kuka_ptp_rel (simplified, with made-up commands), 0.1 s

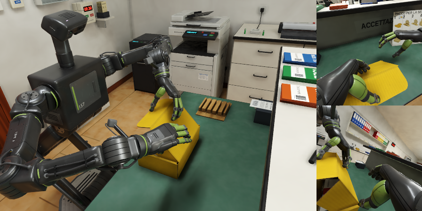R joints 78 51 -65 86 125 -45 -30, 569 -130 982, 10 59 -80, 55 64 54, 76, tips 15 2 125, 21 93 126, 4 93 125, -13 92 121, -28 95 107. L joints 107 36 -88 108 86 -63 86, 474 5 988, -16 -49 -86, -99 6 15, 80, tips 15 1 125, 21 -94 125, 4 -94 125, -13 -95 121, -28 -95 107. Torso joints 289. Base. Camera 798 -637 1460, -40 75 -52, 89 44 -5

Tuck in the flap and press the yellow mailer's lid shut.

R: PTP_REL {A1 0.99, A2 -0.23, A3 -1.21, A4 -0.34, A5 -1.09, A6 0.21, A7 3.43}
R: GRIP(68.9)
R: SET_thumb({thumb_x 0.0, thumb_y 1.2, thumb_z 0.2})
R: SET_index({index_x 0.0, index_y -1.7, index_z 0.2})
R: SET_middle({middle_x 0.0, middle_y -1.6, middle_z 0.0})
R: SET_ring({ring_x 0.0, ring_y -1.4, ring_z 0.0})
R: SET_little({little_x 0.9, little_y -1.8, little_z 1.1})
L: GRIP(79.4)
L: SET_thumb({thumb_x 0.1, thumb_y -0.8, thumb_z -1.1})
